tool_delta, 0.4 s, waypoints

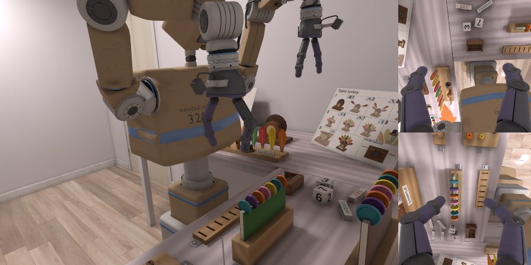R 47 157 514, 1 100 0, -70 1 71, 66, tips 0 -42 146, 0 41 147. L 338 41 819, 0 100 0, -71 0 -70, 126, tips 0 75 146, 0 -74 147. Base. Camera 424, -2 25 97, 100 8 0

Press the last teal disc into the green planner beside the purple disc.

R500507491499500500501t500500500i500501500 L500500500500500500500 B500500500
